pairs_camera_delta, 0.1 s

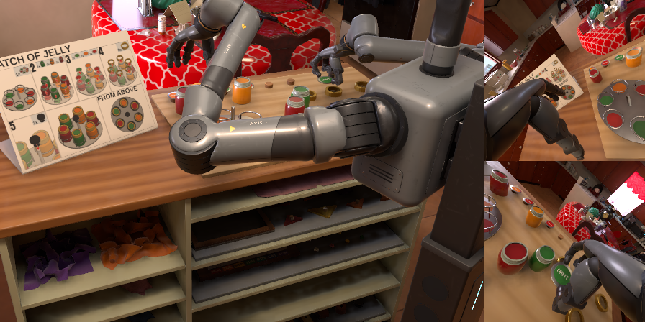R 264 -251 1776, -4 84 55, -56 -48 68, 27, tips 17 16 108, 27 76 109, 6 45 65, -13 42 58. L -112 -230 1422, -4 84 54, 69 42 -59, 96, tips 17 13 122, 29 -106 123, 6 -107 125, -18 -107 121. Base. Camera 870, 4 -84 -54

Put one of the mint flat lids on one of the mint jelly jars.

R: position x=-39 y=-9 z=+9 rotation rx=+0.0 ry=-0.3 rz=-0.3 grip=-15 thumb thumb_x=+1 thumb_y=+3 thumb_z=-1 index index_x=+0 index_y=-5 index_z=-1 middle middle_x=+0 middle_y=+0 middle_z=+0 ring ring_x=+0 ring_y=+0 ring_z=+0 | L: position x=-1 y=+0 z=+1 rotation rx=+0.0 ry=+0.0 rz=-0.1 | base forward=+0 left=+0 turn_left=+0.0
